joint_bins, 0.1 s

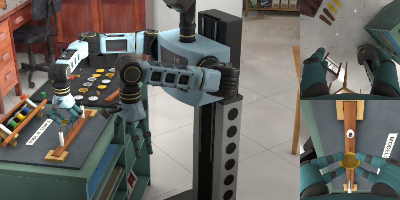R joints 93 30 -94 81 93 -88 93, 537 -132 93, -1 0 -100, 74 -67 0, 20, tips 19 -18 109, 19 18 109, -19 18 109, -19 -18 109. L joints 125 54 -110 68 -75 106 -77, 519 403 276, 0 0 -100, 0 -100 0, 112, tips 19 66 131, 19 -66 131, -19 -66 131, -19 66 131. Torso joints 603. Base. Camera 1031 1414 947, -45 -78 -43, -86 50 -2

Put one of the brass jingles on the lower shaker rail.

128 127 128 126 128 128 127 39 128 128 128 128 128 128 128 128 128 128 128 128 128 128 128 128 128 128 128 255 128 128 128 128 128 128 128 128 128 128 128 128 128 128 128 128
